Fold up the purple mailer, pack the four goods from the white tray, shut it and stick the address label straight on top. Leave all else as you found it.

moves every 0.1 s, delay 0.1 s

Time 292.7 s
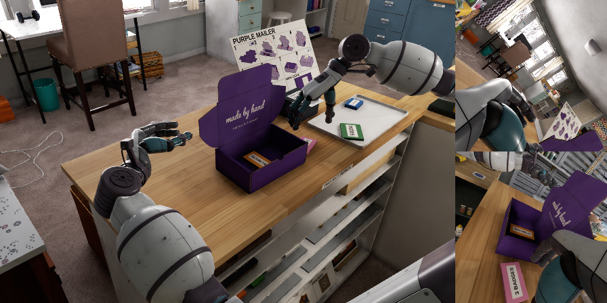C535 R567641499498600499408498462104t521496653i530620654m506620654e694613478 L468619443577505563563491423040t521472653i530412654m506412654e519643309

R496496502500481500500
R497496502499482500500
R497495502499482500500
R497496502500482499500
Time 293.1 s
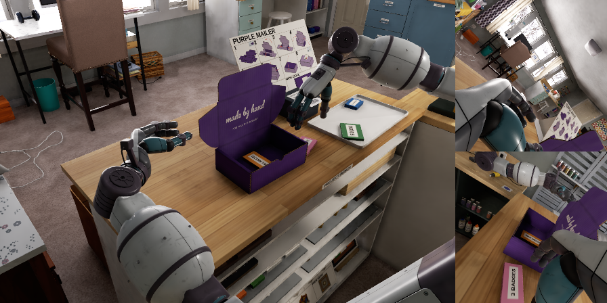C535 R566640500498600498422497438104t521496654i530620654m506620654e685611480 L468619443577505563563491423040t521472653i530412654m506412654e519643309

R497496503500482499500
R496496503500482500500
R496496502500482500500
R497495502500484499500
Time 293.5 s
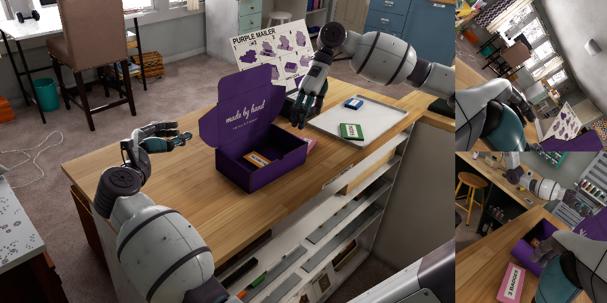C535 R565638501498600498439497421104t521496654i530620654m506620654e678610483 L468619443577505563563491423040t521472653i530412654m506412654e519643309

R498497501500490499500
hold
hold
hold
